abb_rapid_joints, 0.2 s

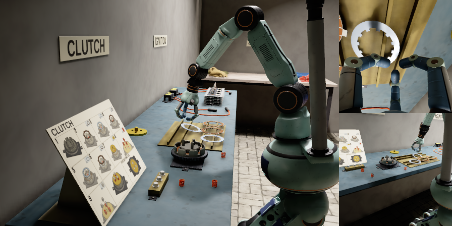R joints 26 18 115 20 26 -22, 431 -194 53, 24 -2 -97, 91 -33 23, 20, tips 0 -20 131, 14 8 131, -15 8 131. Torso joints 249. Base. Camera 290 1419 476, 13 -96 -24, -99 -14 3
MoveAbsJ [26.0,18.2,115.3,19.7,26.4,-22.4], vmax, fine, tool0;
g_MoveTo 19.6;
Set_thumb [0.0,-19.9,131.0];
Set_index [14.3,8.1,130.9];
Set_middle [-14.8,8.2,130.5];
Set_torso [248.8];
Set_base [0.0,0.0,0.0];

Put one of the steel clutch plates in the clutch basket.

MoveAbsJ [25.9,18.5,115.3,19.8,26.2,-22.5], vmax, fine, tool0;
g_MoveTo 12.6;
Set_thumb [0.0,-18.4,130.6];
Set_index [13.7,7.8,130.1];
Set_middle [-13.1,7.4,129.8];
